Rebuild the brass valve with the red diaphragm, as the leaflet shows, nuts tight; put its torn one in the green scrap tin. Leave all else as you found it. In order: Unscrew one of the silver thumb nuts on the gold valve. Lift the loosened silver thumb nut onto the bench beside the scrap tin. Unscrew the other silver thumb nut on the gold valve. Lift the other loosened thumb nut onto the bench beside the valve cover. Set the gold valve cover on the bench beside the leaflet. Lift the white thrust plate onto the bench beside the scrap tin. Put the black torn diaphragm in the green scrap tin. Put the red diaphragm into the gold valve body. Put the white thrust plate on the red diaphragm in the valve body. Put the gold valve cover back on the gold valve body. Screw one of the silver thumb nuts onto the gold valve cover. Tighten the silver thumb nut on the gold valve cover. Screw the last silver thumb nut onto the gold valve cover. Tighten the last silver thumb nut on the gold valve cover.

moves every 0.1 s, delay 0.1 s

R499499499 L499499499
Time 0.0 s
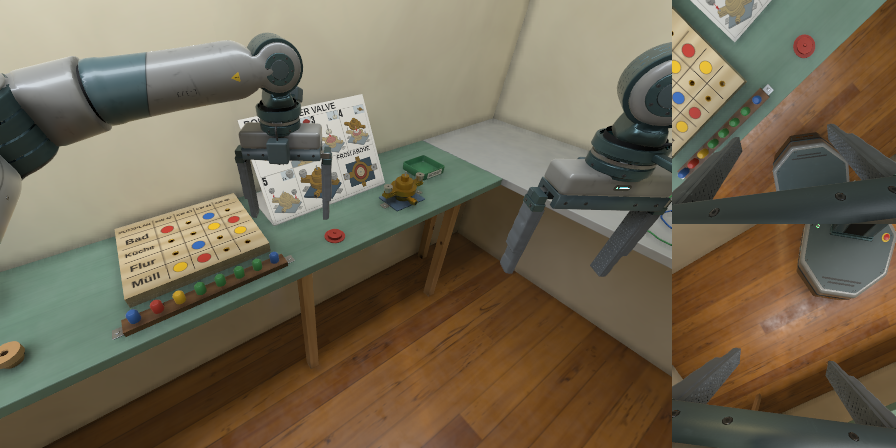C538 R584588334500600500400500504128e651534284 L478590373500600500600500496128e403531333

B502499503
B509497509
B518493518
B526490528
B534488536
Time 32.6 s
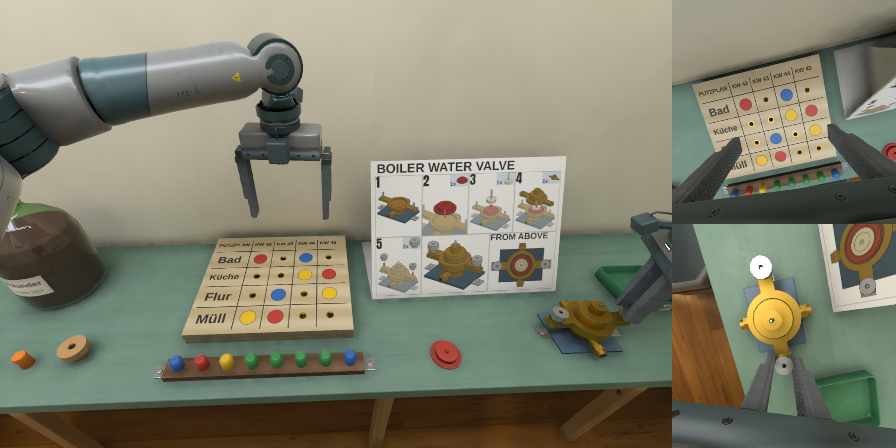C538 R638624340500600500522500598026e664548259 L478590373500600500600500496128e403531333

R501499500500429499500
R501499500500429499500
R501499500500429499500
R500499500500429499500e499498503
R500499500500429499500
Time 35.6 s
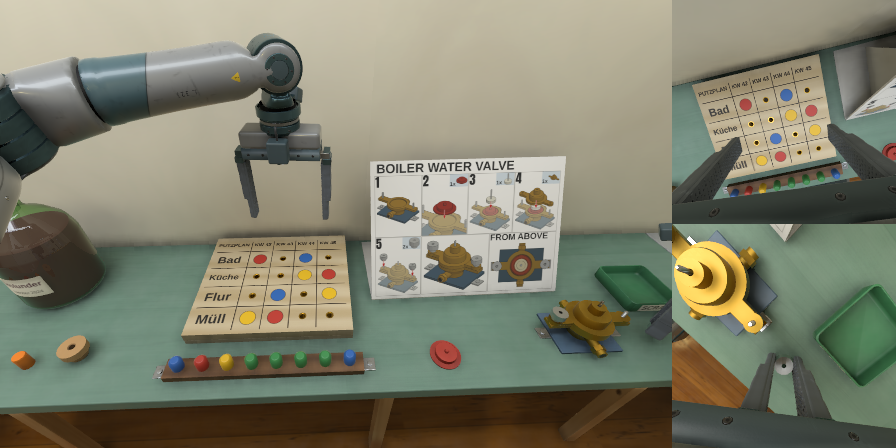C538 R656634337501600500581500559026e665551253 L477590373500600500600500496128e402531333

R499509499
R499506499
hold
hold
hold
R499500499500500500514
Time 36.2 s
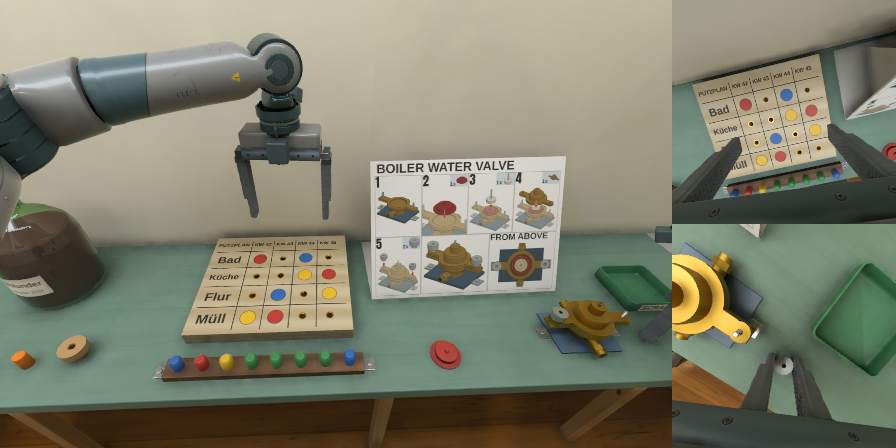C538 R656638337500600500587500549026e665552254 L477590373500600500600500496128e402531333

hold
hold
hold
R499489499501510500500
R498474499501529500500
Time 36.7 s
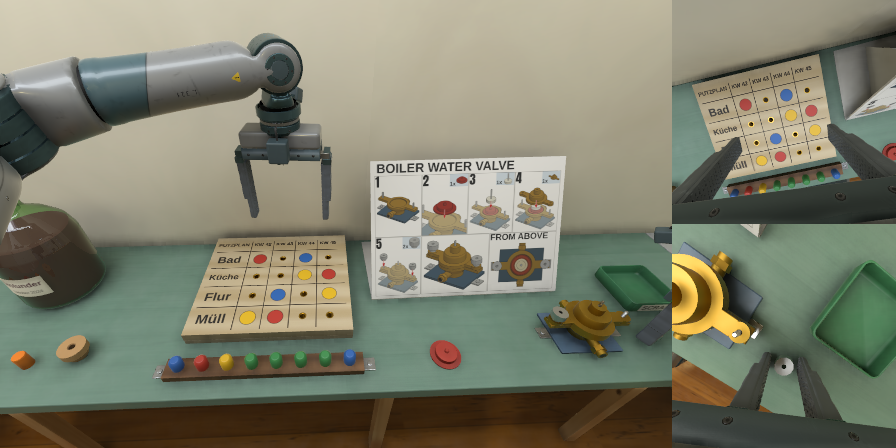C538 R656638337500600500587500549040e665552254 L477590373500600500600500496128e402531333

R492458500500546500500
R482448500500555500500
R471446500500556500500
R460452500500555500500e497485509
R452460500500554500500
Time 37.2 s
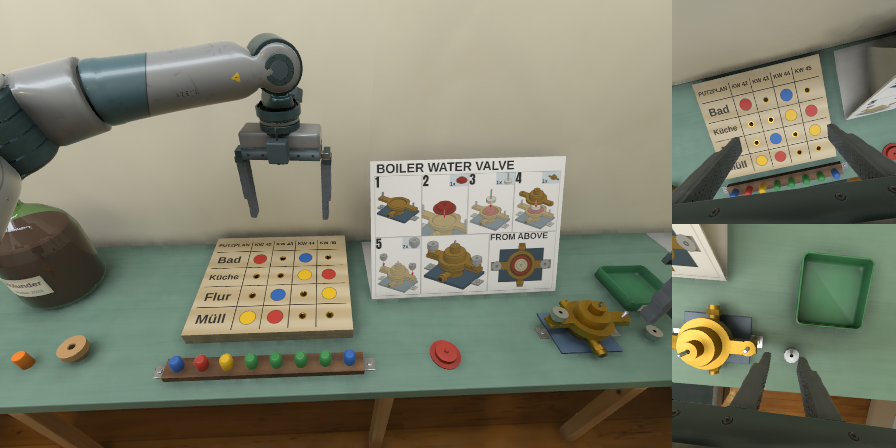C538 R651622338500600501600500491040e665550253 L477590373500600500600500496128e402531333

R446469501500554500500
R442477501500554500500
R440485501499553501500
R440490501500552501500e490488529
R441498501500552501500e489488530
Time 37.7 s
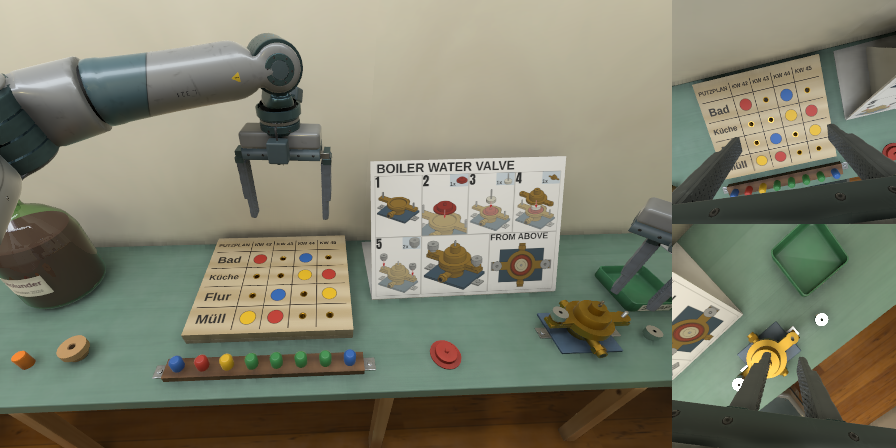C538 R629610338501600501563500423040e663544260 L477590373500600500600500496128e402531333

R441505501500553501500e488489531
R451513501500554501500e488495530
R467522500500556501500e491499522
R482521499500546500500e495504514
R492514499500528501500e498502506
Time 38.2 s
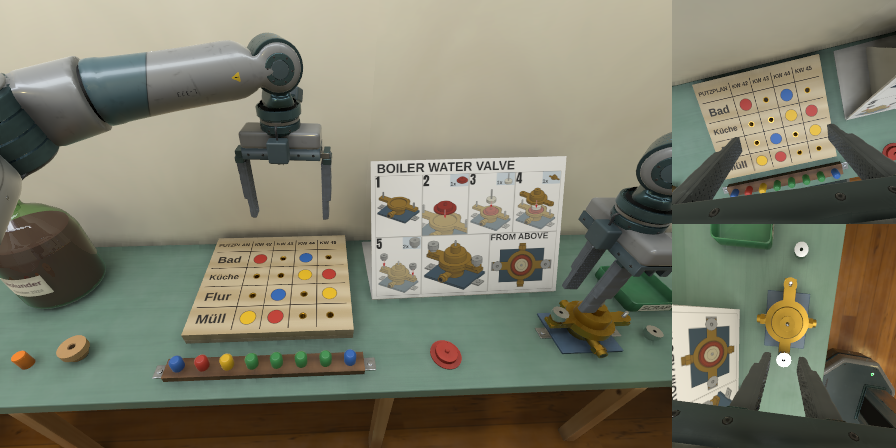C538 R608613339501600500490500400040e659541271 L478590373500600500600500496128e403531333

Re499502503
R499500499
hold
hold
R499511499
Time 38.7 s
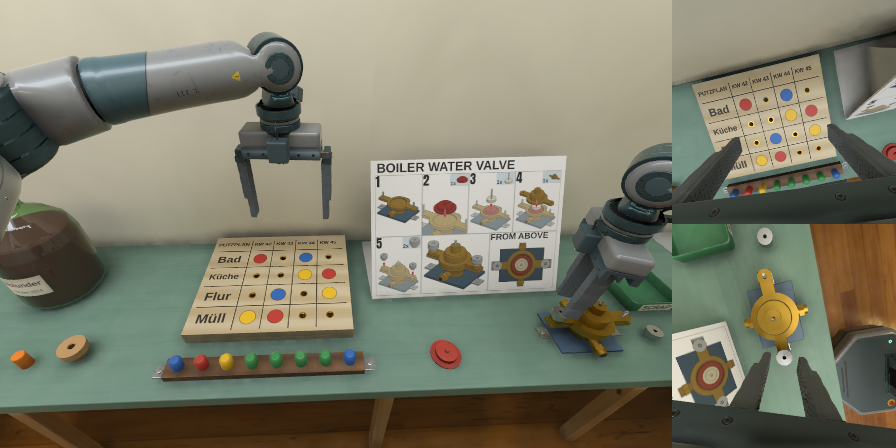C538 R606617339500600500466500406040e658541272 L478590373500600500600500496128e403530333

R499522499
R499523499
R499515499
R499506499
hold
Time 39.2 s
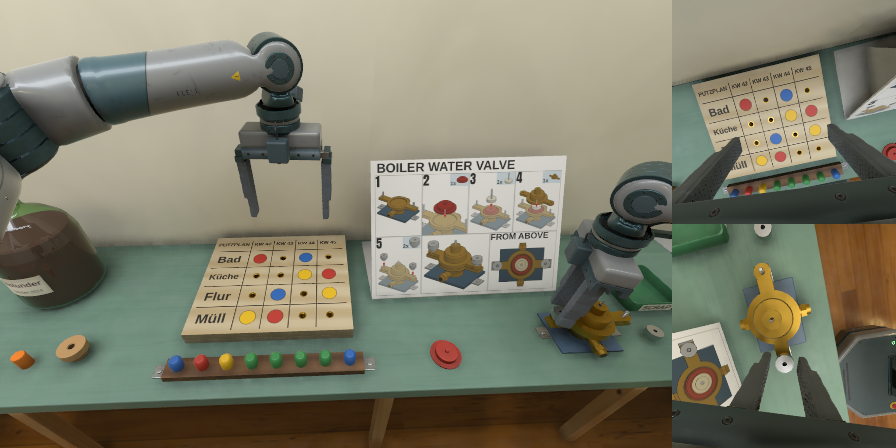C538 R606624339500600500466500406040e658544273 L477590373500600500600500496128e402530333

hold
hold
R499499499500500499478
hold
hold
hold
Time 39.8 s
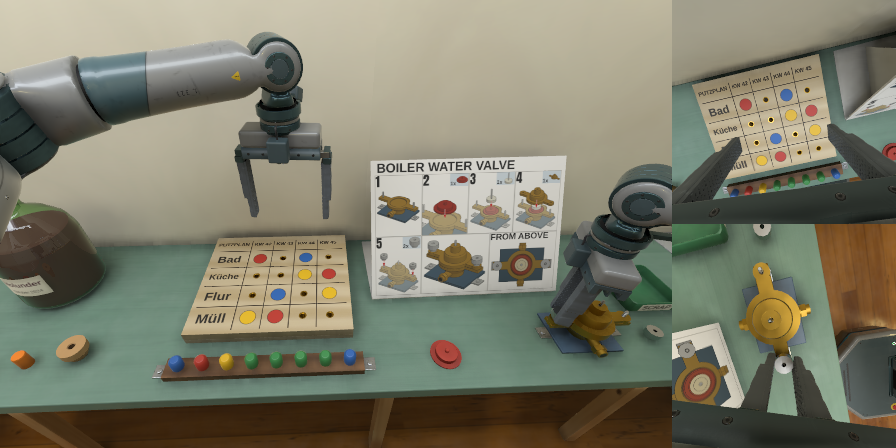C538 R606624339501600500466500406026e658544273 L477590373500600500600500496128e402530333

R499498500501488500500
R499498500500466500490
R499498500500445500500e500500501
R499498500500434500500
R499498500500430500500
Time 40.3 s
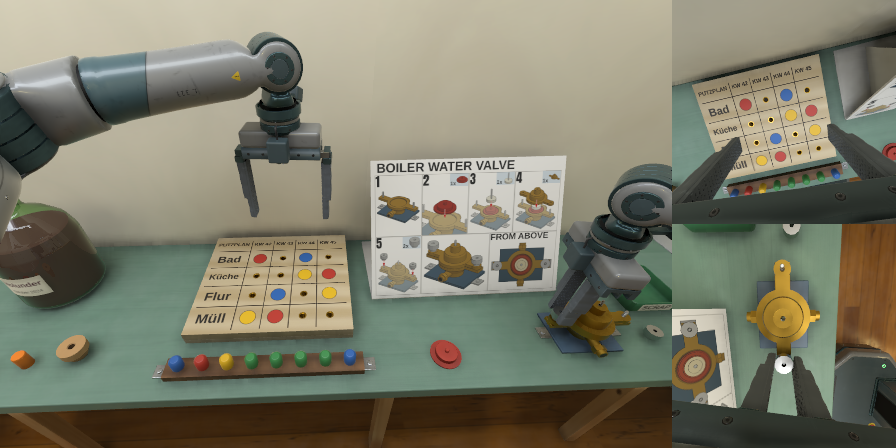C538 R606624339501600500497500400025e658544273 L477590373500600500600500496128e402530333

R499498499500429500500e499500502
R499498499500429500500
R499499499499429500500
R499499499499429500500e498499504
R499499499499429500500
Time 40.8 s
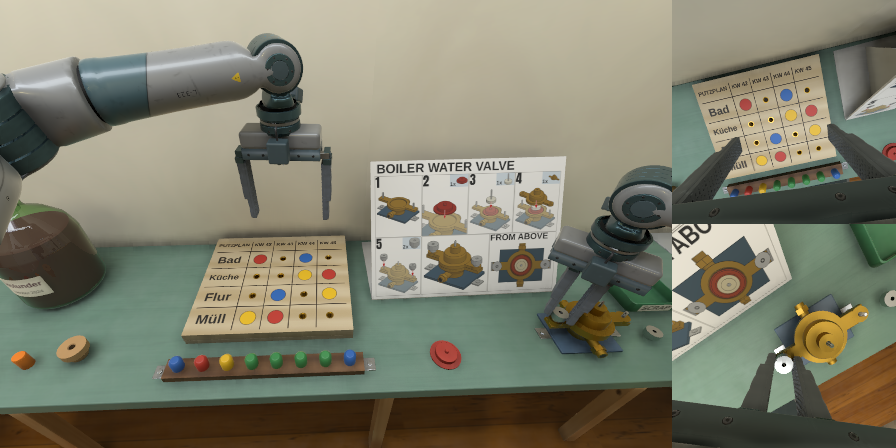C538 R606624339500600501585500447025e658545273 L477591373500600500600500496128e402531333

R499499499500429499500
R500499499500429499500e499499502
R500499499500429499500
R500499499500429499500
R500499499500429499500
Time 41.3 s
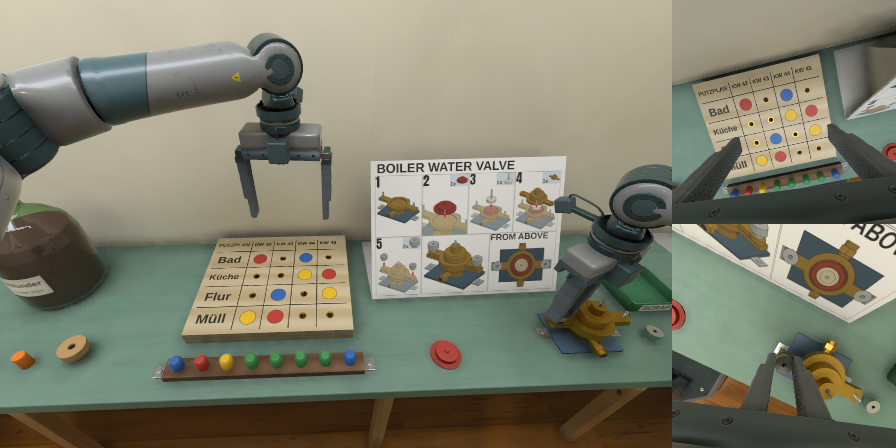C538 R606624339500600500589500547025e658544273 L477590373500600500600500496128e403531333

R500499499500429499500e498499504
R500499499500429499500
R500499500500429499500
R500499500500429499500 L499500499
R500499500500429499500e498500504
